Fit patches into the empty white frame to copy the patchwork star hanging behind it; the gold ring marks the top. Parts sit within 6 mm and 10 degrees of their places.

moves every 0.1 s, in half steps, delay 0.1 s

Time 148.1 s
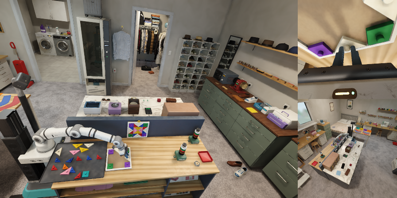C532 R486805461545589496509500600022e367742473

hold
hold
R500490500
R499476498
R487462500499500503500
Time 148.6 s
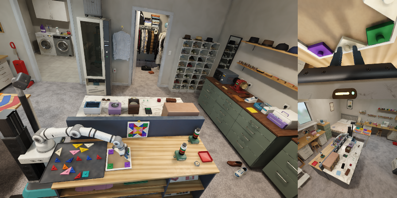C532 R486805461545589496509500600026e367742473

R468454505500500506500
R440456516501498508500
R410466522500496511500
R390480525500496513500
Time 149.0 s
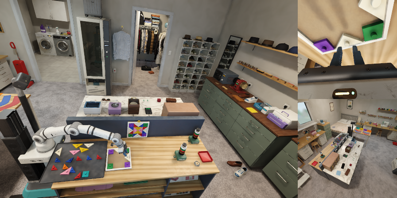C532 R481797462543590496508500600026e363733474

R384490527501496515500
R384496525501496515500
R382500526499494515500
R382500526499494515500
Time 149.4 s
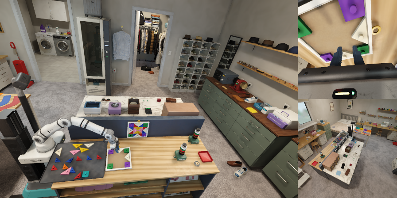C532 R458794468535594497506501600026e349712477

R384500527501494515500
R384500527501494515500
R384500527501494515500
R384500527499494515500
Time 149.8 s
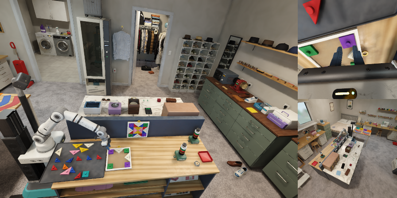C532 R435794474526596499501501600026e334699479

R384500527499494515500
R384500527499494515500
R386500527501492515500
R386504527501492515500
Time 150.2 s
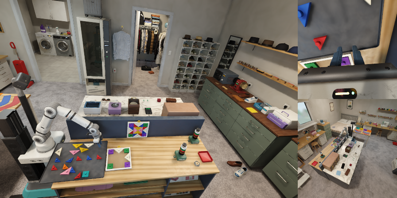C532 R412794479517598499497501600026e320690482

R386508527499492515500
R396516525499492515500
R415526518498492513500
R443534512500494513500
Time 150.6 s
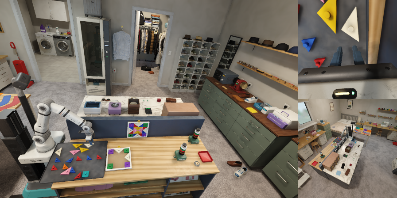C532 R389796485508600500491501600026e308684483

R469534507500496511500
R488526502501498508500
hold
R500502500
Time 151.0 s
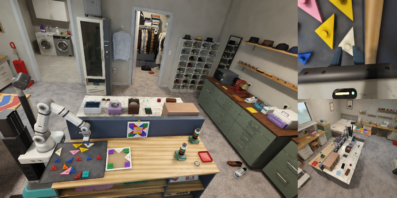C532 R381802487501600500488500599026e308684484

hold
hold
R501514502
R501526502499498498500
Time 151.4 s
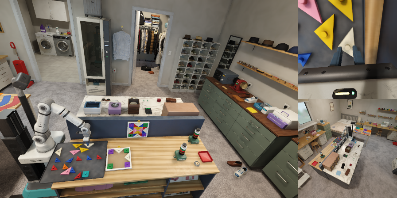C532 R381802487501600500488500599026e308684484

R501524502
hold
hold
hold
R500500500500500500474
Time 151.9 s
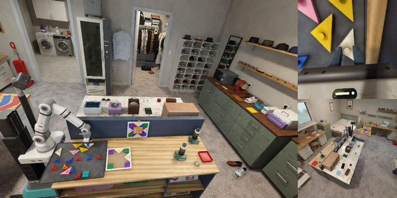C532 R381806487501600500487500599026e311685484

hold
hold
hold
hold
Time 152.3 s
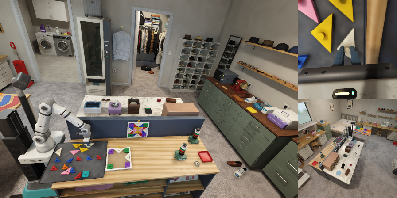C532 R381806487501600500487500599015e311685484

hold
R500498500
hold
R499490498
R499478498
R507464495500492500500
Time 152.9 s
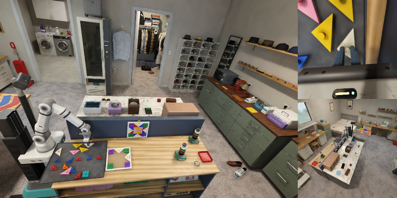C532 R381805487501600500487500599014e310685484

R520450491498478501500
R545448477498464501500
R574458463500452500500
R595476451501446502500
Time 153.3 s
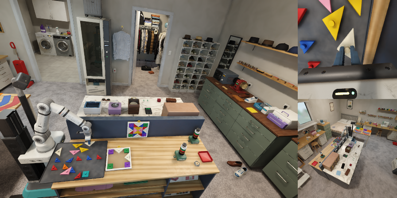C532 R387795484501600499470501595014e308684483

R604490447500442500500
R604496447500440500500
R604498447499440498500
R606500446499440498500
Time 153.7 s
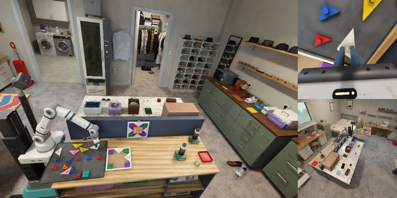C532 R407793473500600500434500575014e322691480

R606502446499438498500
R604502447499436498500
R604504447499436498500
R595508452499436498500
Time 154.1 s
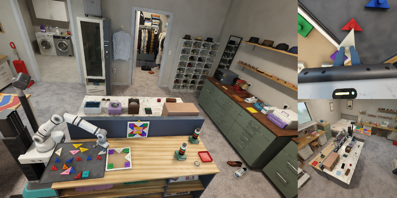C532 R429794462500600500408500540014e339702474

R583516459499434498500
R559520470499438498500
R536524481499448498500
R516520492500466500500
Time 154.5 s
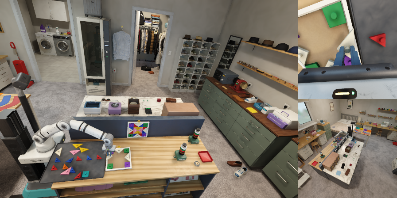C532 R443797454501600500400501498014e352717470

R506510498500484500500
hold
hold
hold
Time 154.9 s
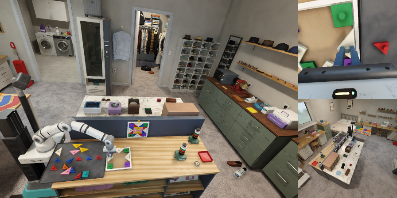C532 R445799453501600500401501486014e355720469

hold
R500508500
R500516500500498500500
R501522502
R498522501
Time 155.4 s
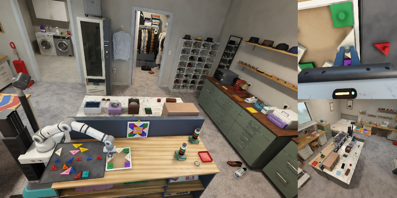C532 R445801453501600500401501486014e355720469

R498520501
R496516499
R497512499
R497508499
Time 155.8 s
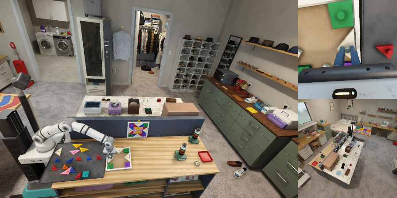C532 R444805454501600500401501486014e355721469

hold
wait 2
R498500501500500500512
hold
hold
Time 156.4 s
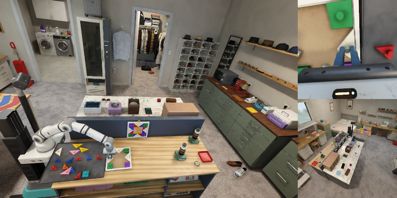C532 R444806453501600500401501486014e355721469

R500500500
hold
hold
R500492500
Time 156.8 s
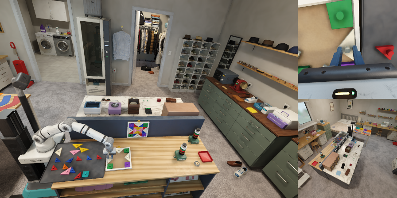C532 R444806453501600500401501486026e355721469

R499478498
R490464497501508502500
R474452499501518504500
R448452502502532506500
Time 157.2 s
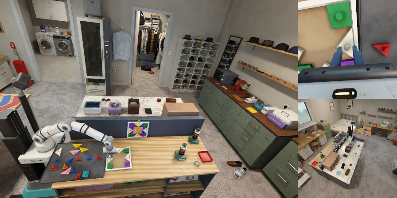C532 R443801453500600501401500489026e355720469

R417460505503544508500
R395476504503552509500
R387488505502554510500
R385496506502554510500
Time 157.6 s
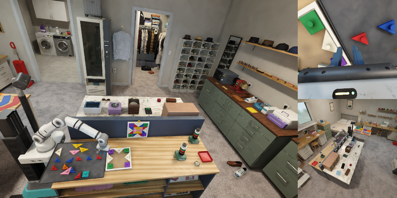C532 R426794454496600503402495520026e344707469

R386498508500556513500
R385498506500556513500
R387500505500556513500
R385500506500554513500
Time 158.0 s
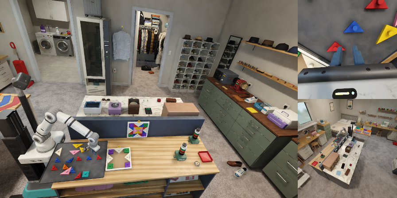C532 R403794456490599507418488556026e329696470

R385500506499554515500
R388500507497556516500
R388498507497556516500
R387498505497556516500
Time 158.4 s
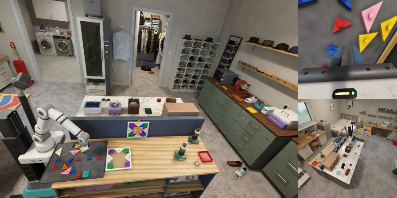C532 R380794457485598511447482583026e315688472

R387498505495558517500
R387500505495558517500
R388500507495558517500
R387500505494558517500
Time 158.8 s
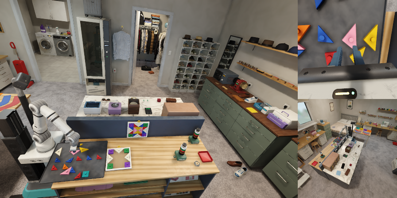C532 R357794459480597516486481597026e300682474

R387500505494560519500
R387502505494562519500
R388506507494564519500
R398514505492564520500
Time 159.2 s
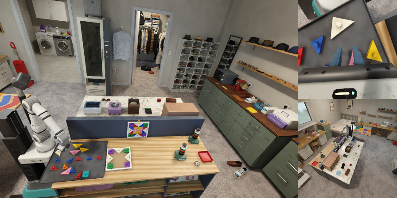C532 R334795460476595522530486594026e285679477

R417522505493562522500
R443528502493554522500
R468530501494544517500
R485524501496528512500
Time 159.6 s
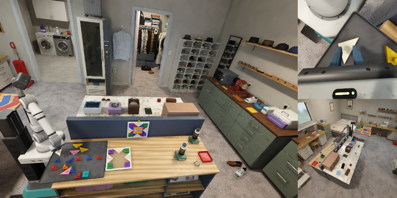C532 R319799461474592528567496574026e278679480

hold
hold
R502498499500500500500
hold
R502502499
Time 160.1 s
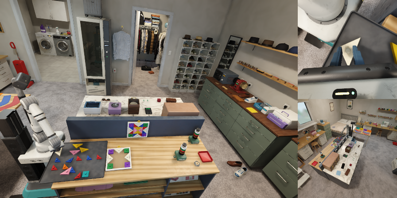C532 R318801462473591530573500568026e281679478

R502516499499500498500
R503526501
R503522501
hold
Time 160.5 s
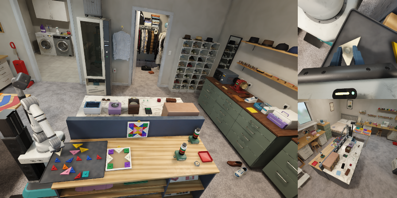C532 R318804461473592530574499568026e283679477

hold
hold
R500498500499500498474
hold
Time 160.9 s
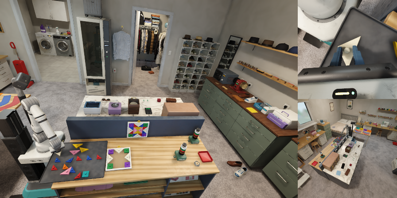C532 R318805462473592530573499568026e284679476

hold
hold
hold
hold
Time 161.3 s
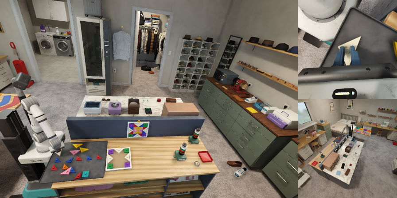C532 R318805462474592529573499568014e284679476

R500494500501500502500
R498482501
R506464498499504503500
R520448497496510499500
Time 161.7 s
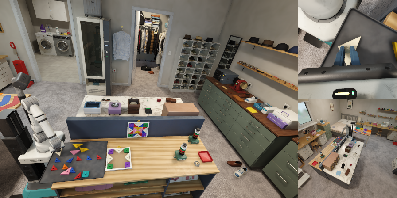C532 R318804462473592530573500568014e283679477

R549448493491516499500
R579458488491522499500
R603476484491526499500
R615488482490528497500
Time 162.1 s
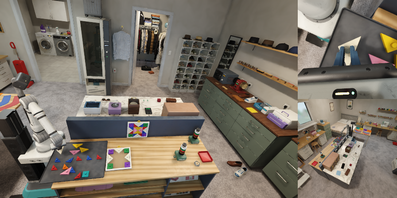C532 R327794460476593527580503560014e279679479

R613496484490528495500
R613500484492530495500
R615502483492532495500
R615500482494534494500
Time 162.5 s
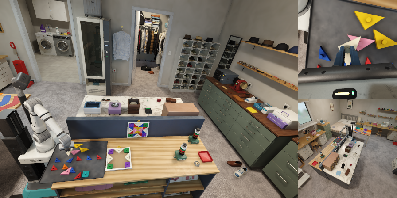C532 R350793456483595525590504543014e292680474

R615500483494534494500
R615500482495534493500
R615502483496534495500
R615500482498536494500
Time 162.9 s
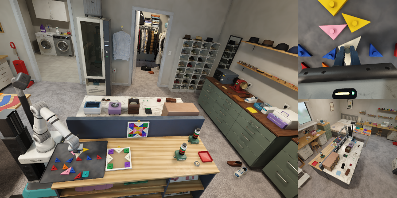C532 R373793453492597524598503520014e306684469

R615500482498536494500
R615500482498536494500
R615500483500536494500
R615500483502536493500
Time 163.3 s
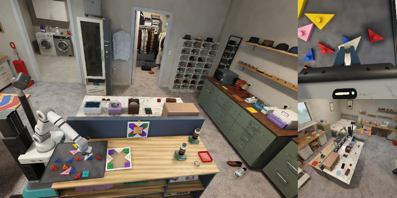C532 R396793449501597524600500496014e319691465

R615500482502538495500
R615500482502538495500
R617502483504536494500
R615500483504536494500
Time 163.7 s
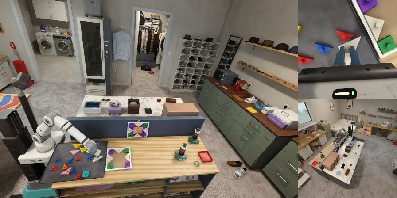C532 R419793445510597524595498470014e333700461

R615500482506536494500
R615500482506536494500
R617502481508536493500
R617506481509538495500
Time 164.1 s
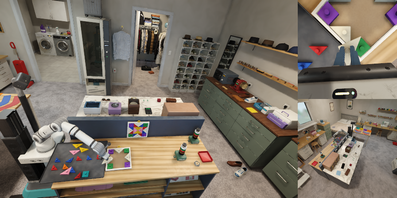C532 R442793442519595524585496447014e346713458

R606510482509538495500
R588516485511536494500
R564520489511532494500
R540522492509526495500
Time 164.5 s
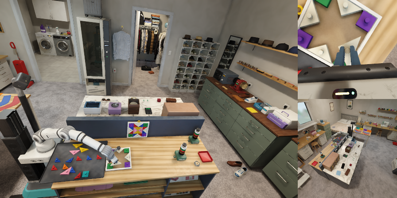C532 R463795438528593524569498427014e359732454

R521518494505518496500
R508508497
hold
hold
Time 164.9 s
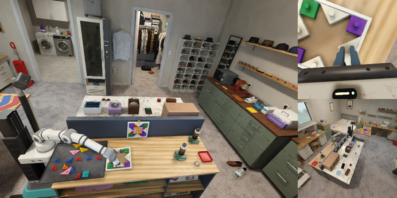C532 R469798437533591524558500419014e361738453

R498508501
R499516503
R499520503
R498520501498500501500
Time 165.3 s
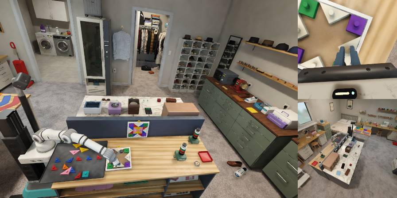C532 R469800437533591524558500419014e361738454

R499518498
R499516498
R499512498
R499508498
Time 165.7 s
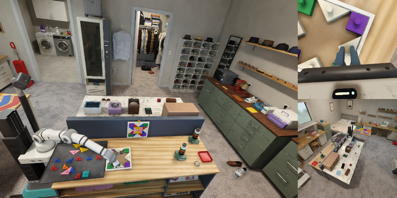C532 R469804437533592523558499419014e362738454

hold
hold
R500500500500500500513
hold
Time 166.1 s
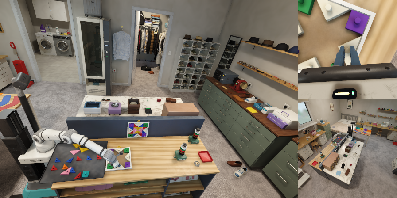C532 R469805437533592523558499419014e362739453

hold
hold
R499496498
R497484499
